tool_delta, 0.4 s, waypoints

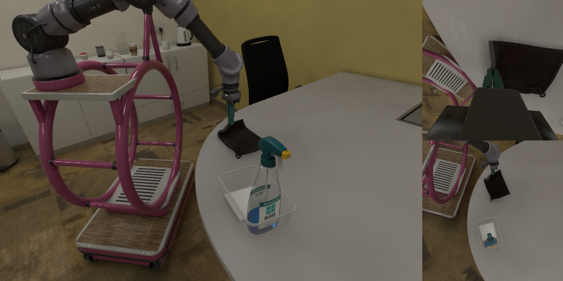R 63 466 928, 0 100 0, 49 -1 -87, 2. Camera 515, -3 51 86, 100 5 0

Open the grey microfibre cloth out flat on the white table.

R500493529500500500522
